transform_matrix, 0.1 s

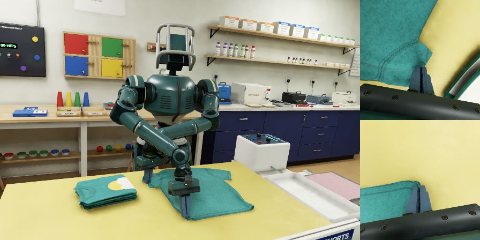R 615 -126 817, 33 2 -94, 6 -100 0, 4. L 336 -195 816, -5 -2 -100, 34 -94 0, 3. Base. Camera 1376 -496 1368, -90 37 -23, 37 93 8
right matrix: 0.941 0.055 0.335 0.615 0.052 -0.998 0.018 -0.126 0.335 0.001 -0.942 0.817; gripper: 0.004
left matrix: 0.940 0.337 -0.048 0.336 0.337 -0.941 -0.016 -0.195 -0.051 -0.001 -0.999 0.816; gripper: 0.003
base: 0.000 0.000 0.000

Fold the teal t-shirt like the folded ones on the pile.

right matrix: 0.942 0.055 0.332 0.615 0.052 -0.998 0.017 -0.122 0.333 0.001 -0.943 0.814; gripper: 0.006
left matrix: 0.940 0.337 -0.048 0.335 0.337 -0.942 -0.014 -0.191 -0.050 -0.003 -0.999 0.813; gripper: 0.001
